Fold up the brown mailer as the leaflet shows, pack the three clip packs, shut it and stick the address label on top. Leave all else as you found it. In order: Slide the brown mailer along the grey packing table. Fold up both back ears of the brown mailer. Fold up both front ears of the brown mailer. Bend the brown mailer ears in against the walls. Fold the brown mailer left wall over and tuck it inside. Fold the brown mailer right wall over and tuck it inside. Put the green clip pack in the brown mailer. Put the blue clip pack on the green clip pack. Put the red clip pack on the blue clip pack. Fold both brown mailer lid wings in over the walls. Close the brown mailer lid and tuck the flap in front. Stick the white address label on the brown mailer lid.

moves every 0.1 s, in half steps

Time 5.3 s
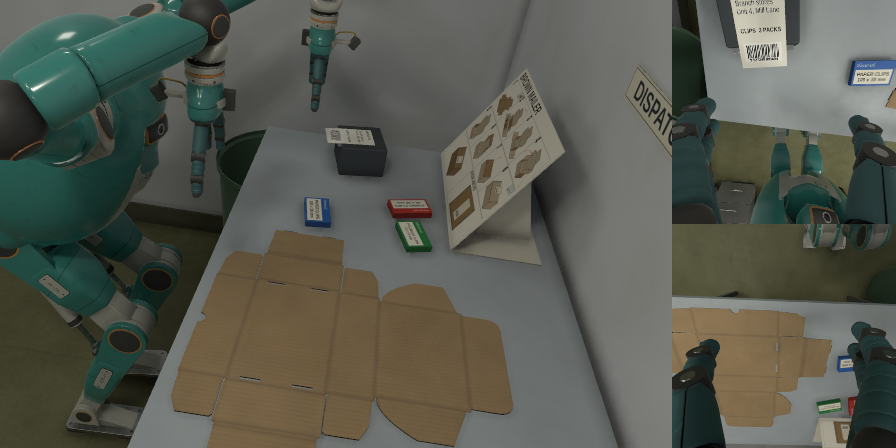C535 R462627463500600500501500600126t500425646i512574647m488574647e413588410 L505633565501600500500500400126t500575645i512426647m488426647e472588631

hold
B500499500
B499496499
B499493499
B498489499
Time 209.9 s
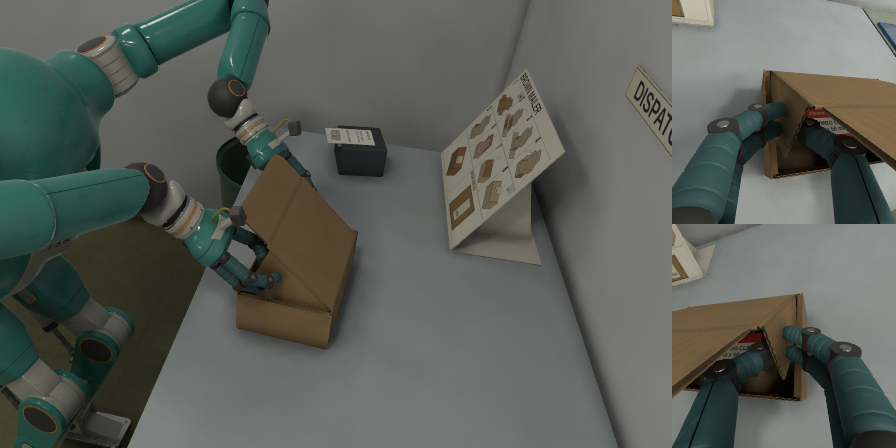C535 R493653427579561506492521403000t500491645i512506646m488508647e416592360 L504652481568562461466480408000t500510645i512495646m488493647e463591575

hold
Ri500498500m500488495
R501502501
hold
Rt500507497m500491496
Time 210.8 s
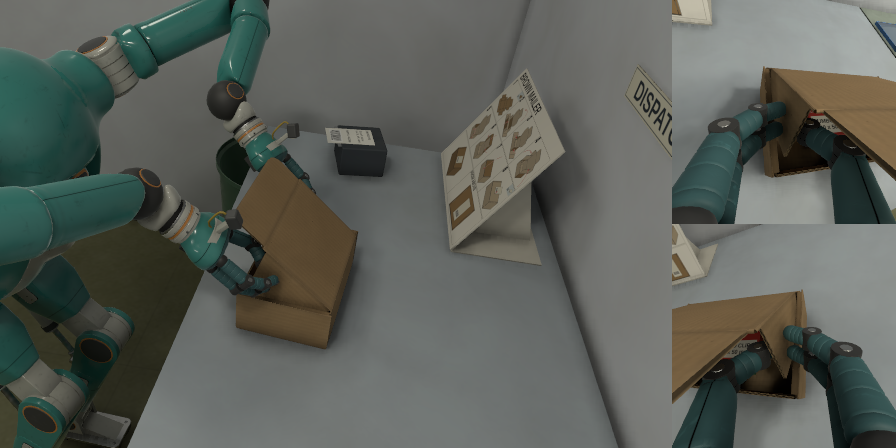C535 R492654427579561507493521403003t500489646i512508646m488510648e415593359 L504653481568561460465479409000t500510645i512494646m488493647e464592575

R496498502500496500500t500496500i500505500m500504500
R492496503503490500500t500489500i500512500m500512499
R486490503510480501500t500489500i500513500m500512499e460500479
R479486505517472502500
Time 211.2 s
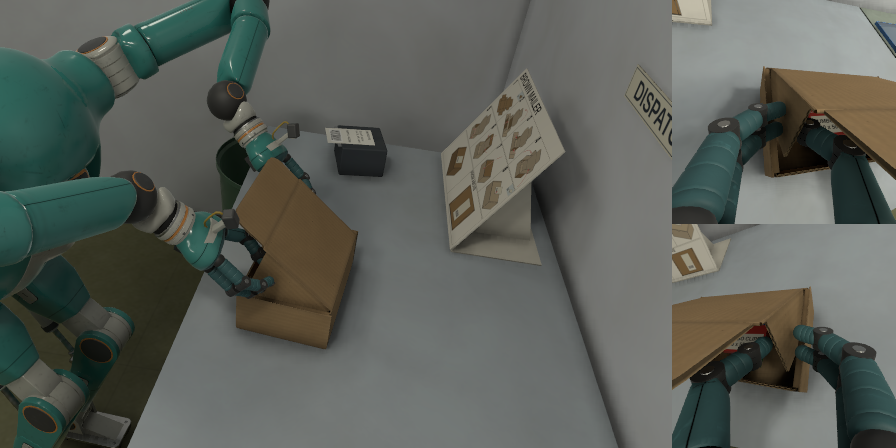C535 R490652428577561518503526403024t500478646i512519646m488520647e411593357 L504653482568561460465479409000t500510645i512494646m488493647e463592575

R472480504524468506500
R468476503530468509500
R476478497527474509500e435502476
R483486492523482508500e454496488
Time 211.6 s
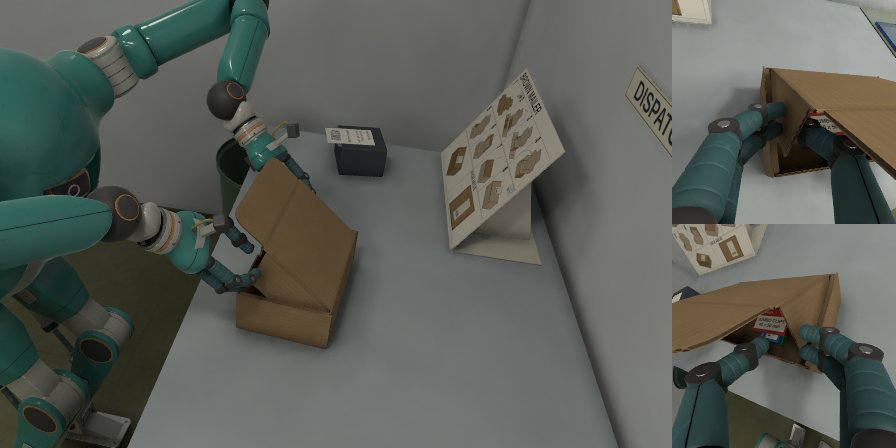C535 R483648428567559545520544413030t500476646i512523646m488523647e396594350 L504653481568561460465479409000t500510645i512494646m488493647e463592575

R487490491519484509500e466496493
R488490483517486511500e468508490
R489492471515490511500e464522483
R487496458513492512500e464530483
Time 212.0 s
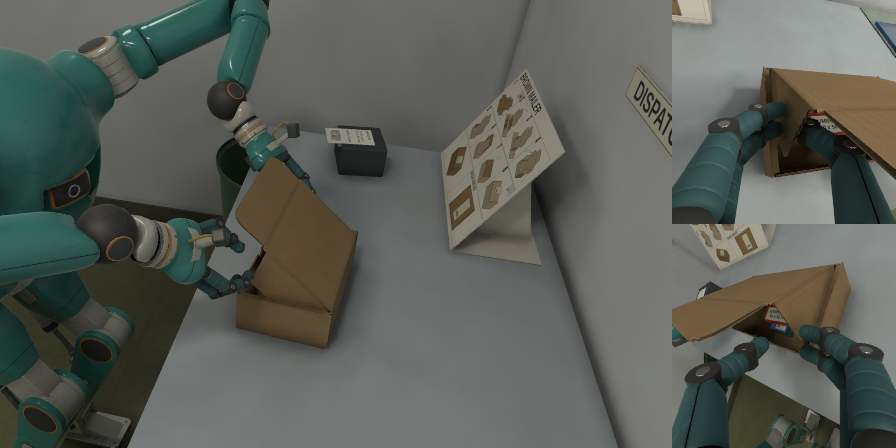C535 R481646424559557557523556420030t500476646i512523646m488523647e388596347 L504653481568561460465479409000t500510645i512494646m488493647e463592575

R488494454506492514500
R491488456496492513500
R498478473478494512500
R504468493458494510500 Lt500492496i500501500
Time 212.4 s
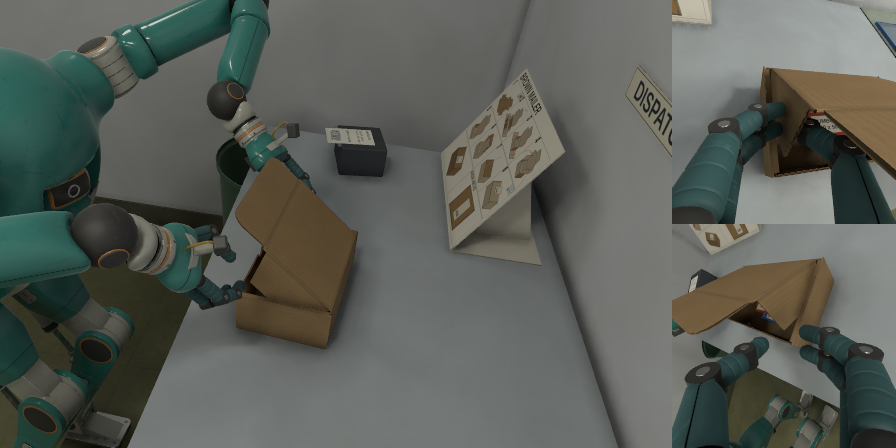C535 R479643416550568554521551416030t500476646i512523646m488523647e384598346 L504653481568561460465479409000t500510645i512494646m488493647e463592575

R509462508442494506500
R512460514436494504500
R512458517436494504500e578452545
R513456518436494504500e585460552
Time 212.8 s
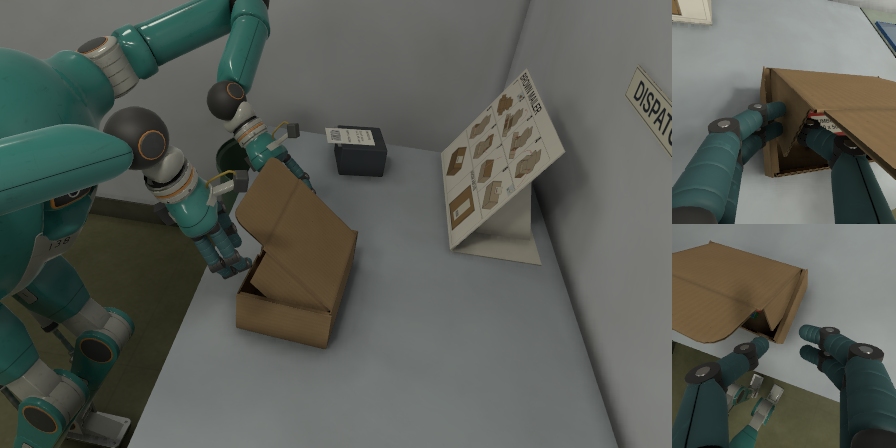C535 R481634418546587520525509404030t500476646i512523646m488523647e398587353 L504653481568561460465479409000t500510645i512494647m488493647e464592575

R515460525438490508500e592458566
R517460538441486514500e598460580
R520460554447480522500
R524460571453474530500
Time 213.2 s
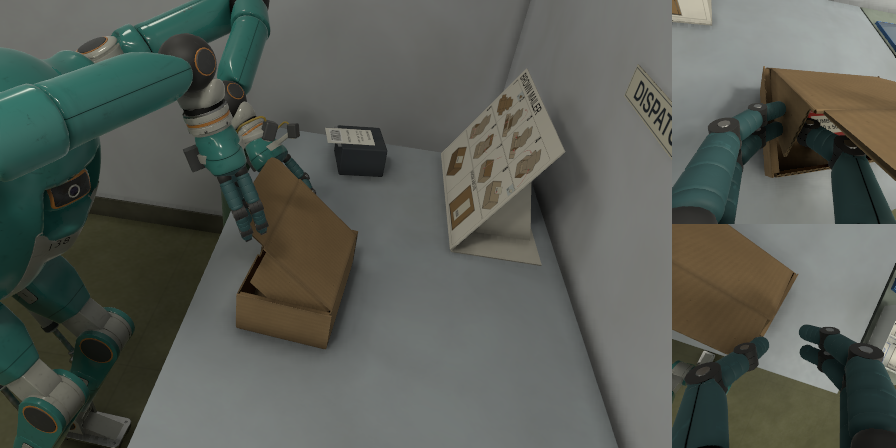C535 R485625426535593487538474411030t500476646i512523646m488523647e418579370 L504653481568561460465479409000t500510645i512494647m488493647e464592575

R524464585462472533500
R523474595470476529500
R524488601481486518500
R522502605490494507500e541494614
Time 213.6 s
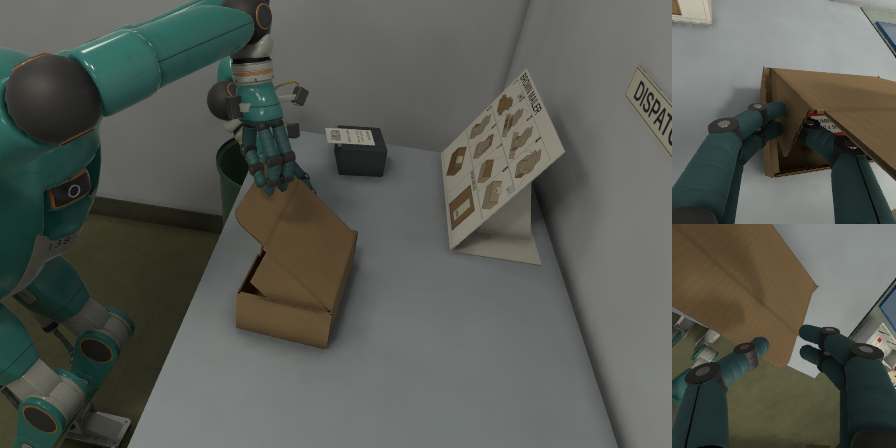C535 R490620447520594473555466424030t500476646i512523646m488523647e434573399 L504653481568561460465479409000t500510645i512494647m488493647e464592575

R522518602e531504599 L500502500
R521534593e529516584
R515540569e524520560
R510534542
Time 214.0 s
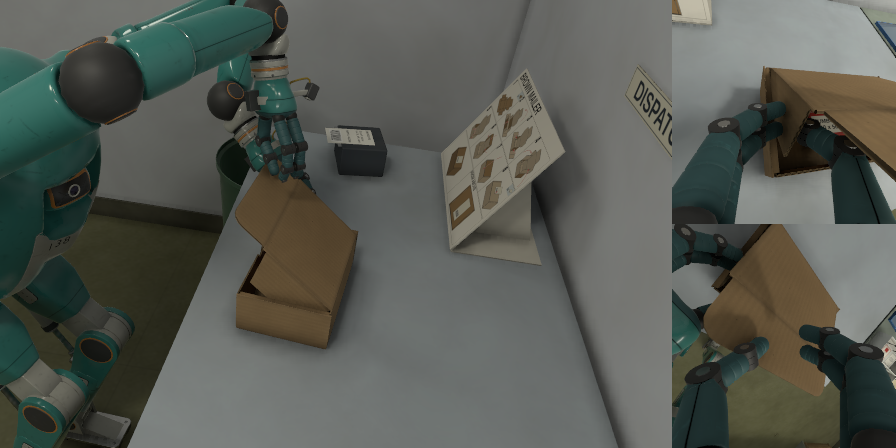C535 R493627465520594472556466424030t500476646i512523646m488523647e440576417 L504653482568561460465479409000t500510645i512494647m488493647e464592575

R505522521
hold
hold
Rt500498500 Li500502499
R507494495t500488500i500509500m500508500 L500498503t500496498i500501499m500504498
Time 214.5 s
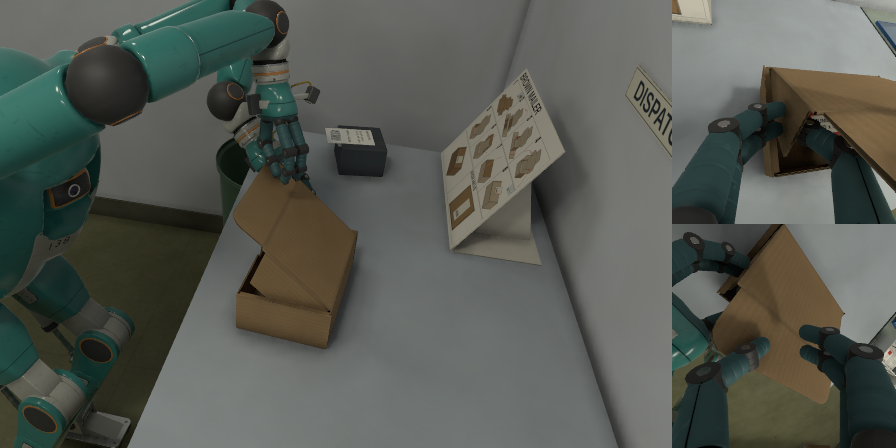C535 R494629466520594473556466424029t500477645i512523646m488524647e441577420 L504653482568561460465479409000t500510645i512494647m488493647e464592575

R514488488t500476500i500517500m500517500 L499496504t500501500i500499500m500499500
R515486487t500469499i500524500m500524500 Lt500502500i500498500m500498500
R512488487t500463497i500527500m500527500 Lt500503500i500497500m500497500
R509492487t500457493i500528500m500527500 L496496499499502501500t500504500i500496500m500496500
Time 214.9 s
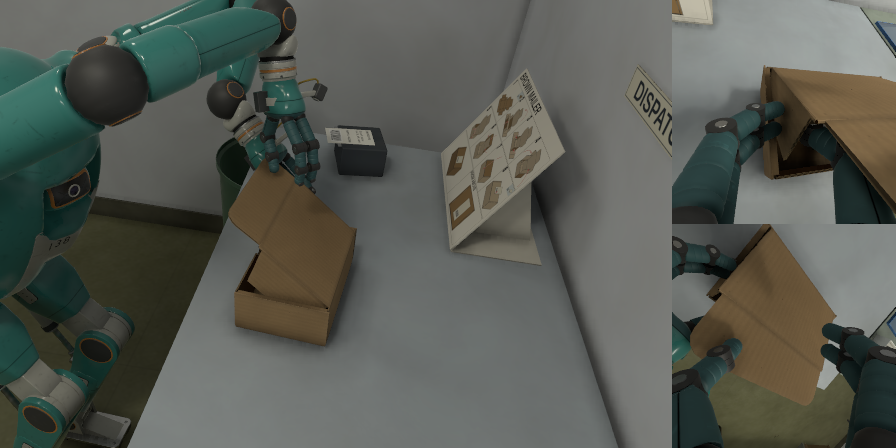C535 R497626463520594473556466424089t500443645i512549647m488550647e441577419 L504653482568561460465479409005t500513645i512492646m488490647e463592576

R509492487t500456488i500529499m500528499 L493494499497506503500t500508500i500489500m500490500
R508494488t500471492i500520499 L489488500493512505500t500511500i500486500m500487500
R505498491t500487496m500511499 L483480501489518509500t500508500
R505498491t500496499i500503500 L477474504482524516500m500494500
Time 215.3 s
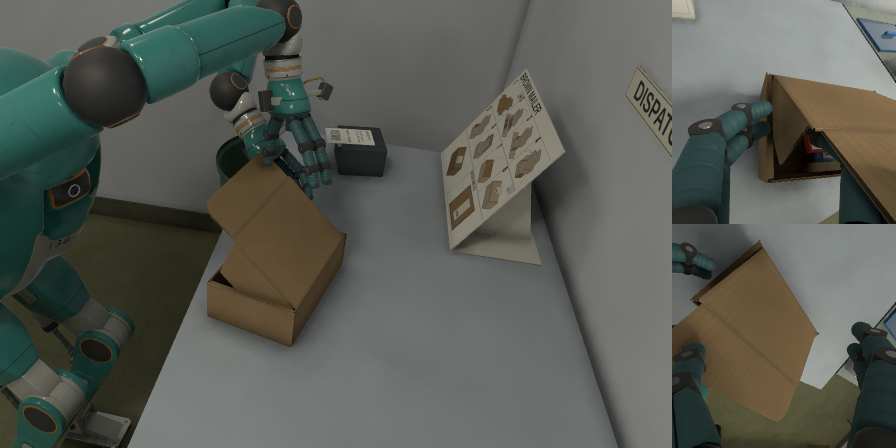C535 R499624461520594473556466424126t500414639i512574646m488574646e441577418 L500650482560561449456472415028t500523645i512479646m488478647e459593582

R507496490t500502501 L473474508480528522500
R505496488t500506503 L476478514478528523500
R504496490t500508504 L481480515478524523500
R504496490t500508505 L488484519481520521500
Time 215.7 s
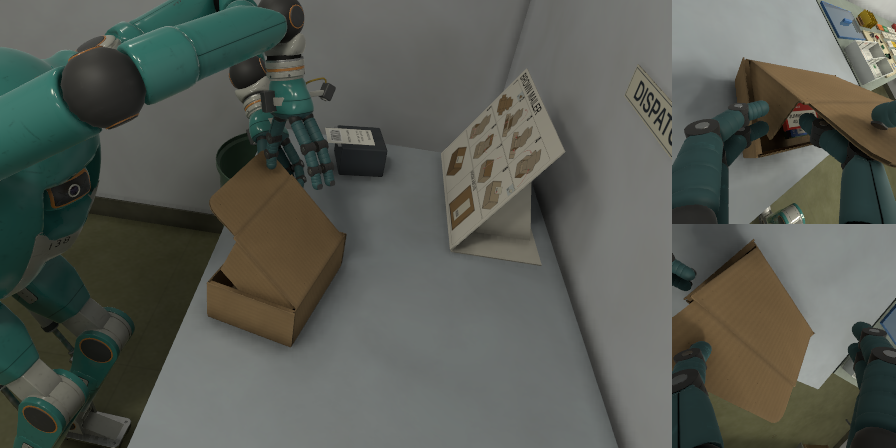C535 R500623458520594473556466424126t500420642i512574647m488574647e441577417 L495646485539560430448451430029t500524645i512477646m488477647e449595594

R504496490t500507504 L497488533485514519500
R503498491 L503494544489510520500
Rt500502501 L510498551495508523500
R501500499 L520504554500506524500
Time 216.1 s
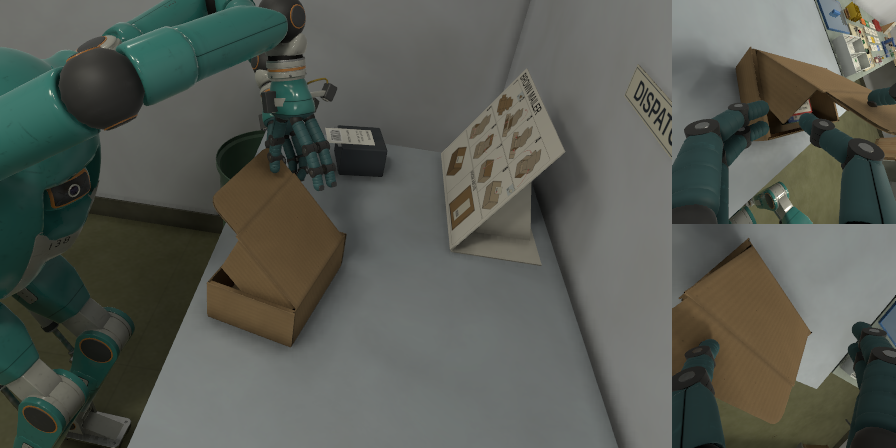C535 R500623457520594473555466424126t500425645i512574647m488574647e441577416 L496645494525560424452439437029t500524645i512477646m488477647e442598600

L537518542508504532500
L553534522514504540500
L565542498516504542500
L570546478516502536500
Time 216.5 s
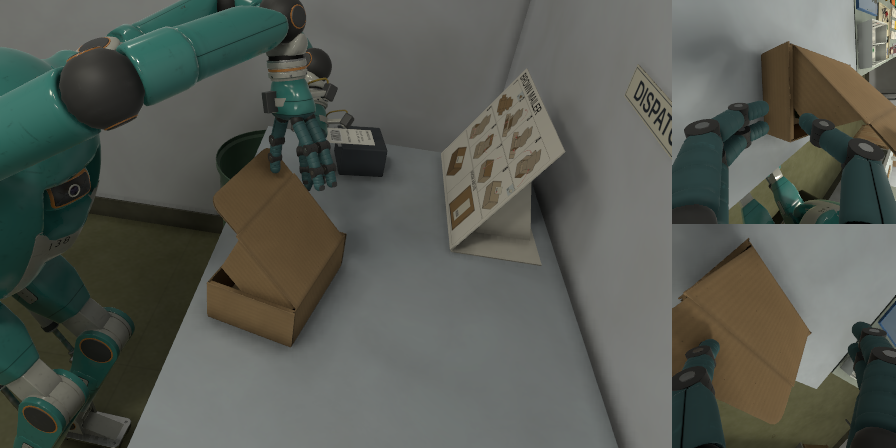C535 R501623457520594473555466424126t500425645i512574647m488574647e441577416 L508652498504571430469434432030t500524645i512477646m488477647e451598594

L566546458512500522500e577500416
L560544447506498508500e564504423
L542538455501498501500
L524536468
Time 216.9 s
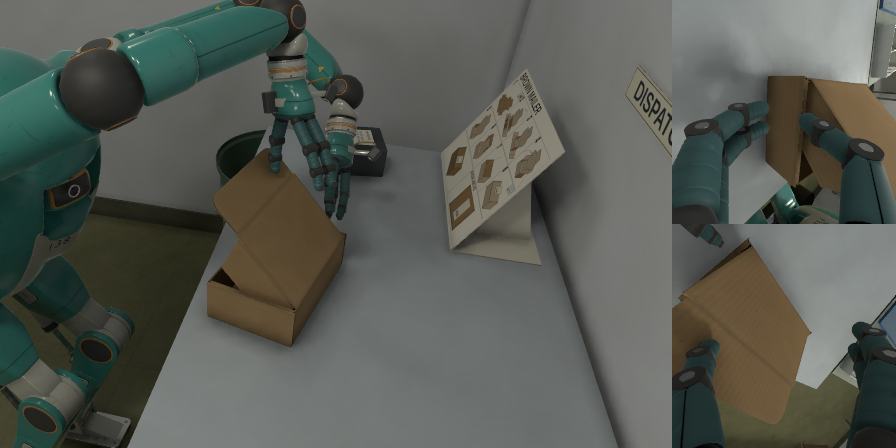C535 R501623457520594473555466424126t500425645i512574647m488574647e441577416 L518661488498574433474435429030t500524645i512477646m488477647e465600578

L509534484
L503530494
L499524499
L500514500
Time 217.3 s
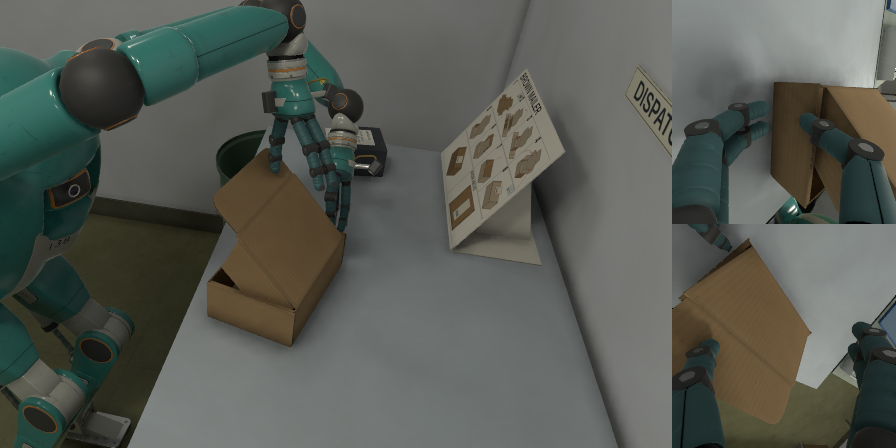C535 R500623457520594473555466424126t500425645i512574647m488574647e441577416 L519667487499574432474435429030t500524645i512477646m488477647e467603576

L500508500
hold
hold
hold
L500492500
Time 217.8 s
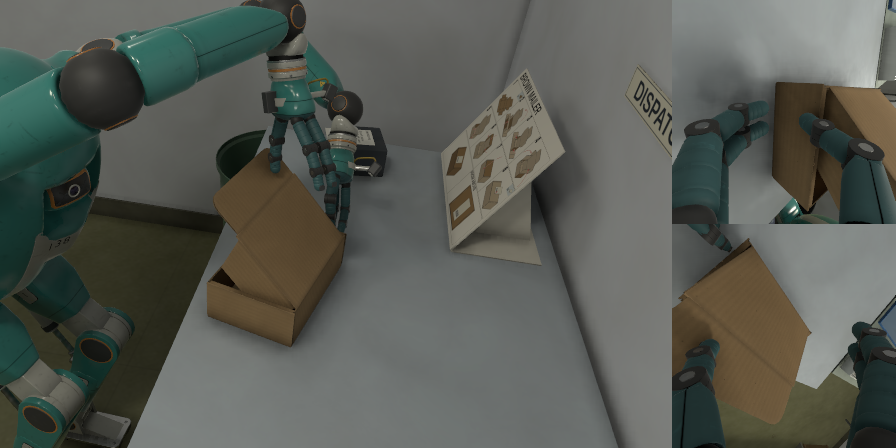C535 R500623457520594473555466424126t500425645i512574647m488574647e441577416 L519668487499574432474435429030t500524645i512477646m488477647e468603575

L499484501500504500500
L493476502500512500500
L489472500500518500500
L484482496500520500500
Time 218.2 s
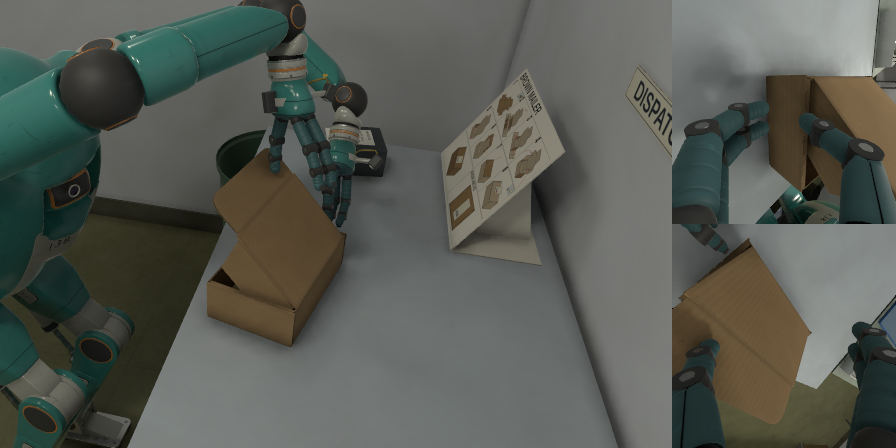C535 R500623457520594473555466424126t500425645i512574647m488574647e441577416 L517663487493574433467435432030t500524645i512477646m488477647e467603575

L481502494500516500500
L486518495500510500500
L493526496
L499522499
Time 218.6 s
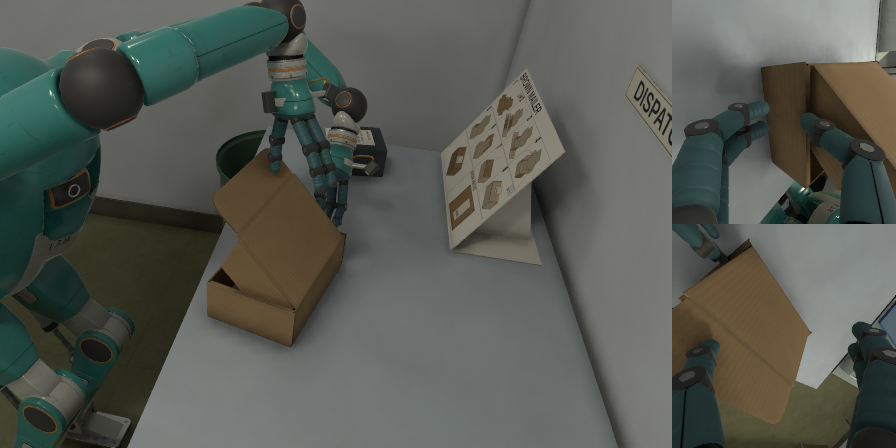C535 R500623457520594473555466424126t500425646i512574647m488574647e441577416 L515665486489573433463435434031t500525645i512477646m488477647e468604574

Rt500499500 L497520500
Lt500498500
hold
Lt500496500
Lt500495500
R499500499
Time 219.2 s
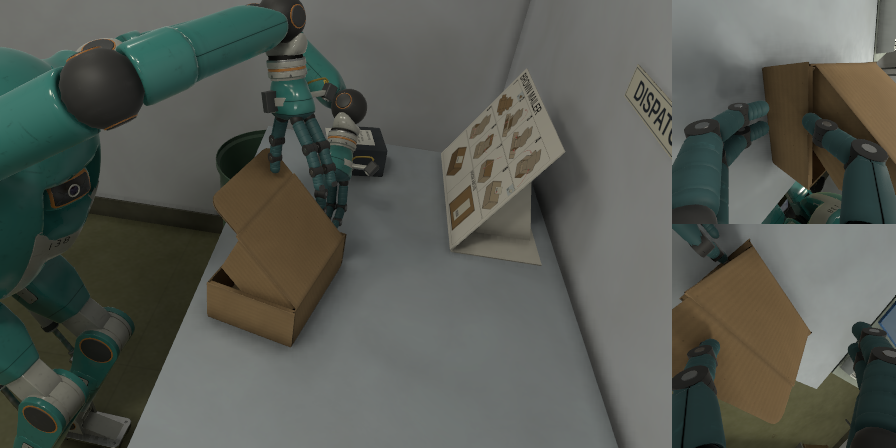C535 R500623457520594473555466424126t500425646i512574647m488574647e441577416 L515666486489573432463434435033t500527645i512477646m488477647e468605575

R490496499500508500500t500499499 L497516497t500494500
R479494499500516500500 Lt500494500
R467494500500520500500t500498499 Lt500493500
R460498502497522500500
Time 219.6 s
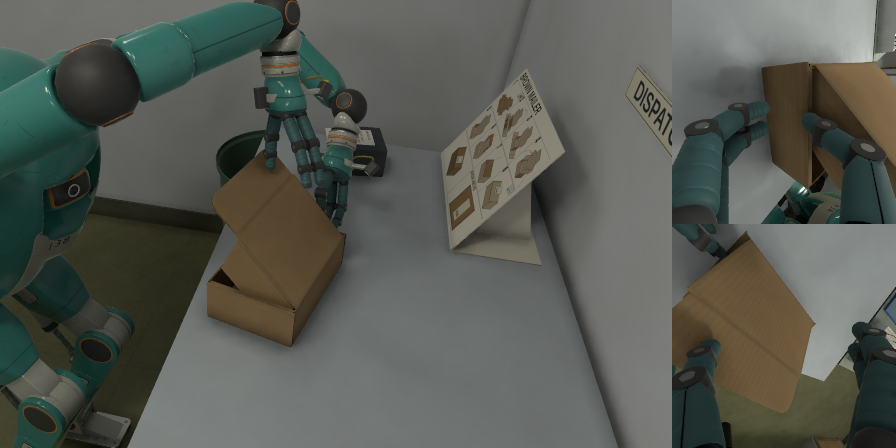C535 R496622457518594471548466419126t500426646i512574647m488574647e440575415 L515666486489572432463433435032t500527646i512477646m488477647e468605575

R461512507496514499500 Lt500492499
R465528511496504499500t500498499
R468542514496500499500e497498497 Lt500492499
R468554514496500499500t500498499
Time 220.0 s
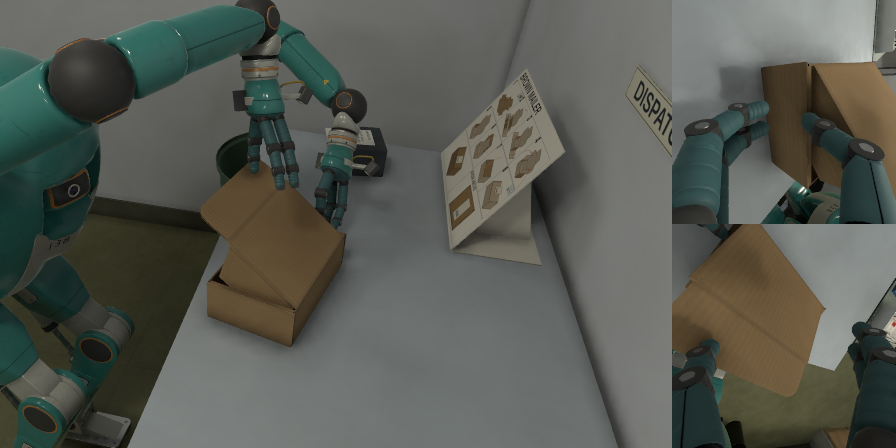C535 R488627459517593467542463417126t500425645i512574647m488574647e439574415 L515665486489572432463433435032t500526646i512477646m488477647e468605575

R467568515496500499500 Lt500492499
R468578514494500497500 Lt500491499
R474576511493500499500 Lt500491498
R483566509491500497500
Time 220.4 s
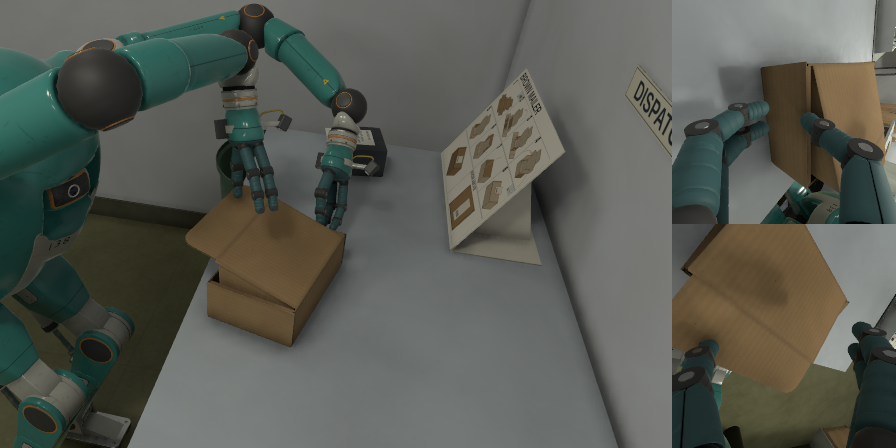C535 R481642462519591463541458419126t500424645i512574647m488574647e441578416 L515665486489572432463433435031t500525646i512477646m488477647e468605575

R490560507490500496500
R495556506488500495500 Lt500491498
R497554506487500493500e510514534
R502552504487500493500e508514535
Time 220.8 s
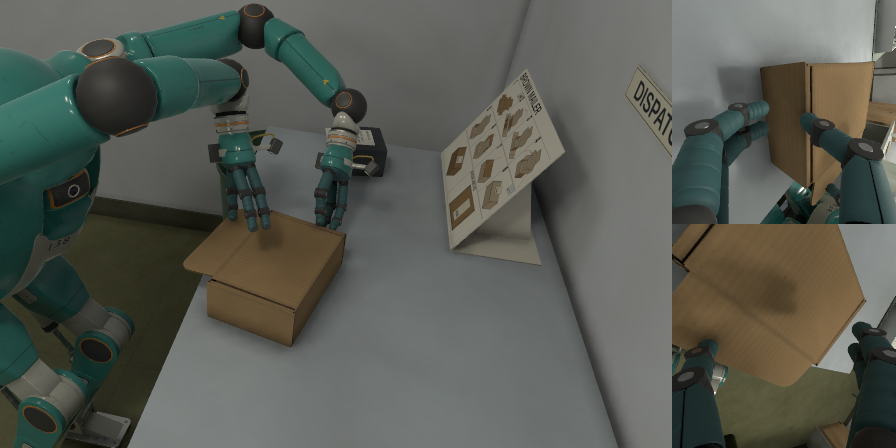C535 R479654464523587456539450422126t500424645i512574647m488574647e444581421 L515665486489572432463433435030t500525646i512477646m488477647e468605575

R503548503487500493500t500499500
R504546501486500495500
R506542503486500495500t500501500 Lt500491498
R506536503487500493500t500502501
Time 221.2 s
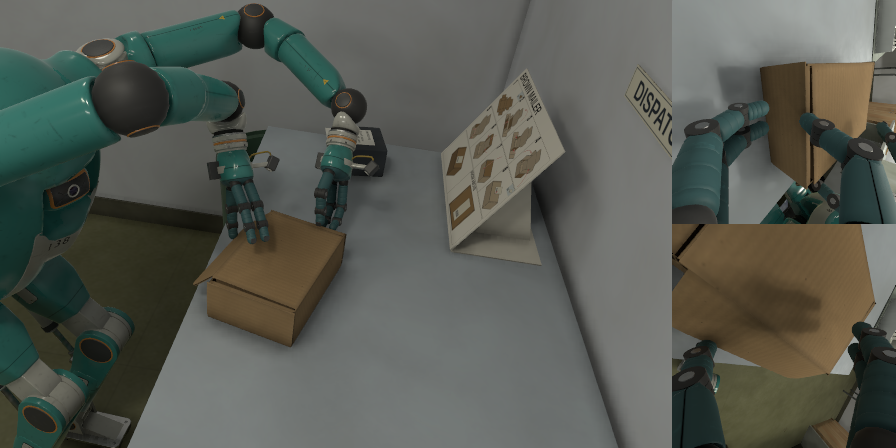C535 R479663465526582449537442427126t500423645i512574647m488574647e446585428 L515665486489572432463433435030t500525646i512477646m488477647e468605575

R503528503488500492500t500502501
R503520500488500492500t500503502
R506512500t500505502
R508504497
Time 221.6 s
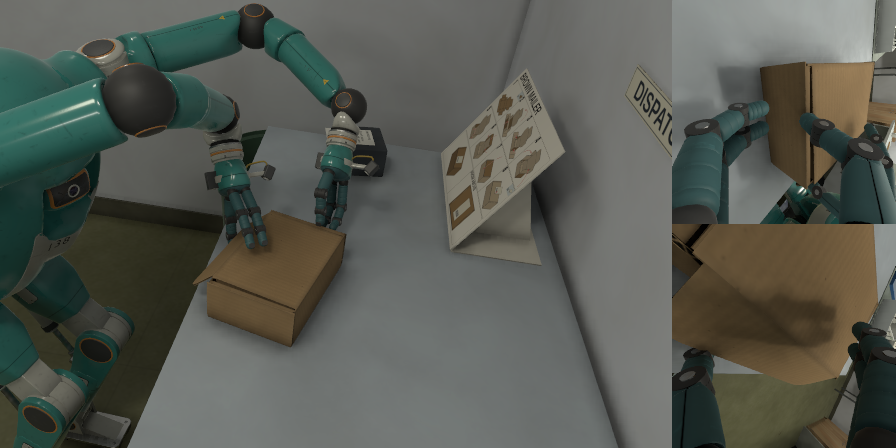C535 R479667465529577443535436432126t500423645i512574647m488574647e446588433 L515665486489572432463433435030t500524646i512477646m488477647e468605575

R515492492500502500500t500505502
R521482489501502501500
R525472488506502503500 Lt500491497
R525466488509502503500t500505502
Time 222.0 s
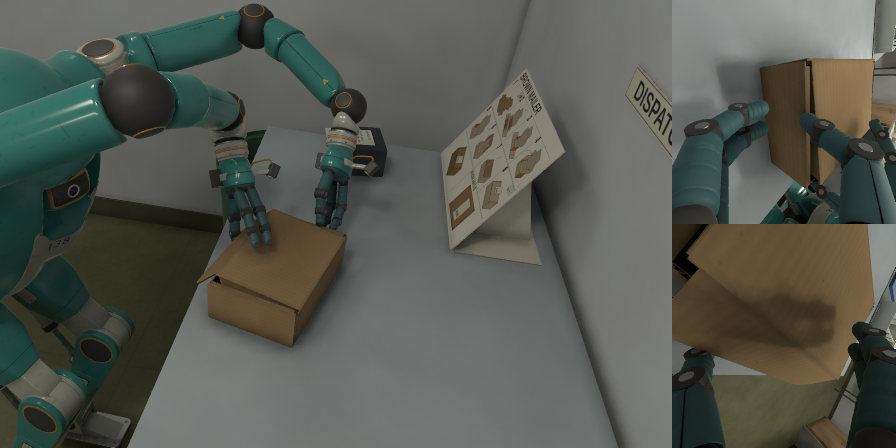C535 R481664464528579445537438431126t500423645i512574647m488574647e446587431 L515665486489572432463433435030t500524646i512477646m488477647e468605575

R526462486511502502500
R524462486513502504500
R524464486514502505500t500505502 Lt500490498
R525466485516502506500
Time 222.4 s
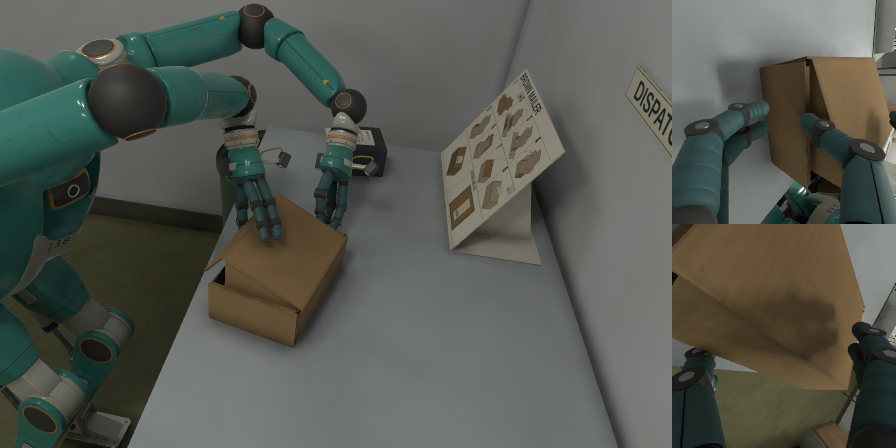C535 R485657462525584452539446425126t500425645i512574647m488574647e445584423 L515665486489572432463433435030t500524645i512477646m488477647e468605575

R526470483516502506500
R528474482517502508500
R530482482517502508500
R532490480517502508500
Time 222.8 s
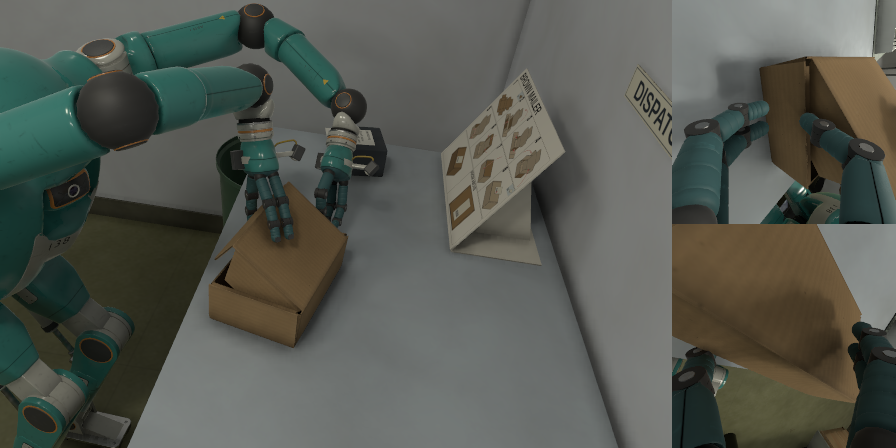C535 R489652459519591463542458419126t500425645i512574647m488574647e445584416 L515665486489572432463433435030t500524645i512477646m488477647e468605575

R533496482516502506500
R532498480512502505500 Lt500490498
R524500486e500502492
R511500494503500500500
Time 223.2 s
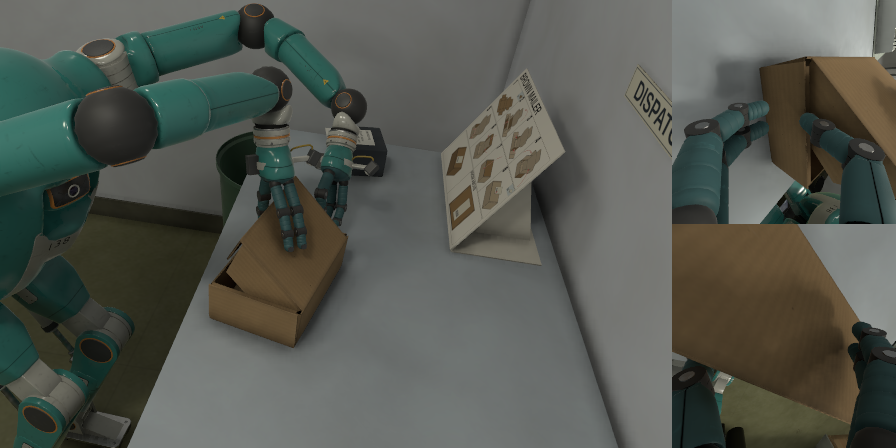C535 R494652457515594471543467416126t500425646i512574647m488574647e446586412 L515665486489572432463433435030t500524645i512477646m488477647e468605575

Rt500503502
R504498496
R505498494500502500500t500502501
R505500494501502501500 Lt500489498
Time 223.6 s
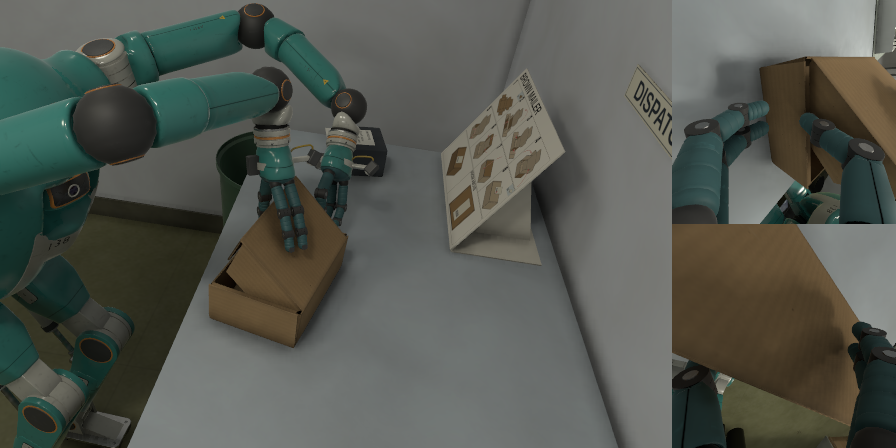C535 R494652457515595471543468416126t500425646i512574647m488574647e445586411 L515665486489572432463433435030t500524645i512477646m488477647e468605575

R503500494503504503500
R501502493506504503500
R501502493507506504500
R500504492509508503500
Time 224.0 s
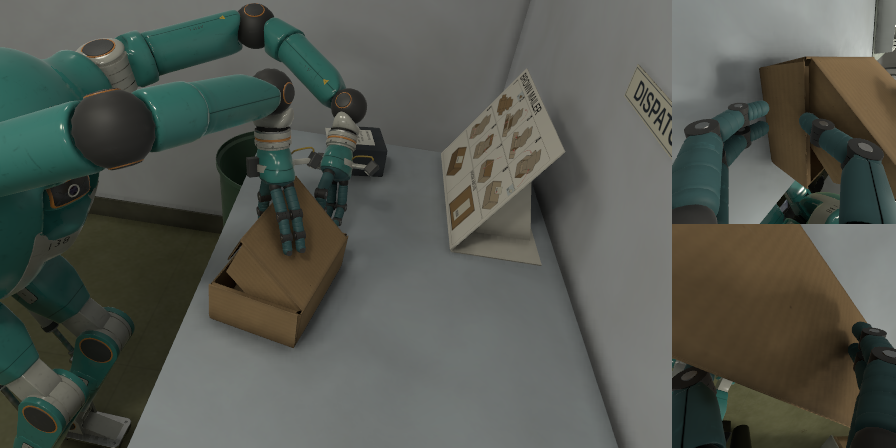C535 R494653456512596475542472414126t500426646i512574647m488574646e446587409 L515665486489572432463433435030t500524646i512477646m488477647e468605575

R500504492509508503500
R498506490510508504500
R498506490509510505500t500502500
R497508492509512505500m500494502
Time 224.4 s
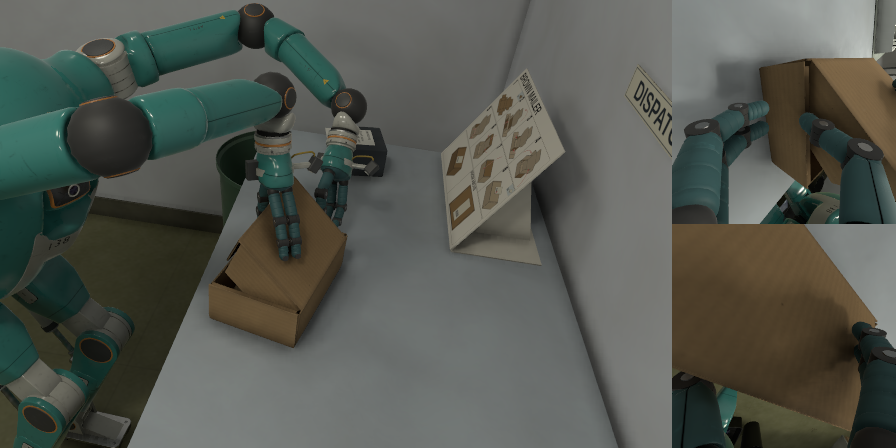C535 R493653455509597479538477411126t500425646i512574647m488579644e445588406 L515665486489572432463433435030t500524646i512477646m488477647e468605575

R498508493510512504500m500492503
R498508493510512504500t500502501m500491504
R498508493509512503500m500491504
R500506494509508503500
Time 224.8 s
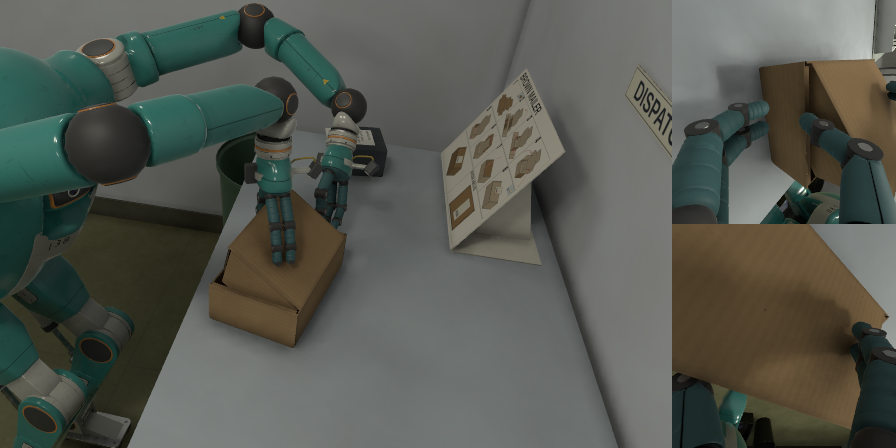C535 R492655455506598483533482407126t500425645i512574647m488575646e445589404 L515665486489572432463433435030t500524646i512477646m488477647e468605575

R500506494507506501500m500494503
R500506494507508501500m500494503
R501506493509508503500
R500508494509506503500
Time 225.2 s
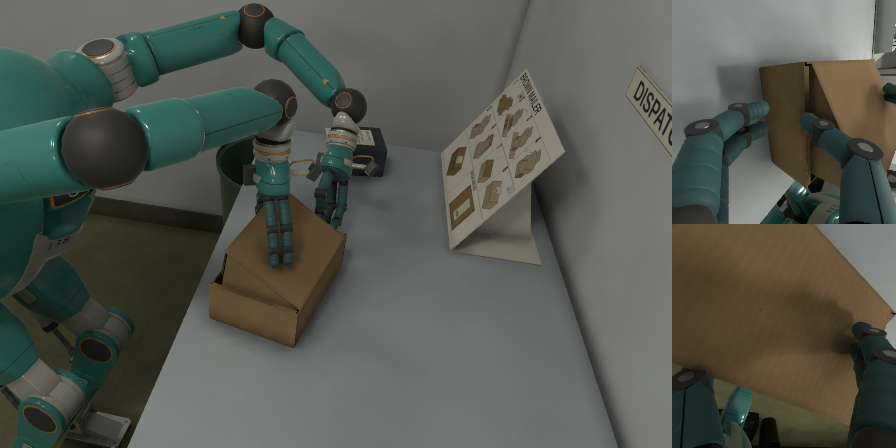C535 R491655455505599486532485406126t500424645i512574647m488575646e445589402 L515665486489572432463433435030t500524646i512477646m488477647e468605575

R500510494509506503500
R498512496510506504500m500492503
R496512496510506504500
R493512496510506504500t500504502
